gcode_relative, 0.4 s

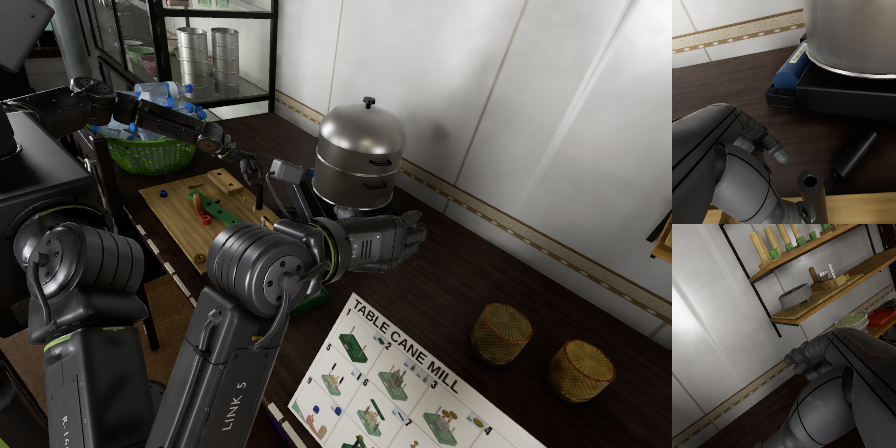R 340 -441 496, 81 47 -33, 53 -84 10, 81, tips 13 -10 103, 18 89 104, 3 90 105, -11 90 102, -24 88 86. L 672 205 124, 11 -45 -88, -97 -24 0, 24, tips 13 -14 105, 13 -65 105, 5 -36 62, -8 -34 55, -18 -33 49. Base. Camera -3 -618 752, 66 46 -59, 65 -75 14

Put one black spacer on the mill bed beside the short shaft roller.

T2 G91 G1 X2.6 Y-11.1 Z-21.1 A0.0 B0.0 C0.0 S24.3
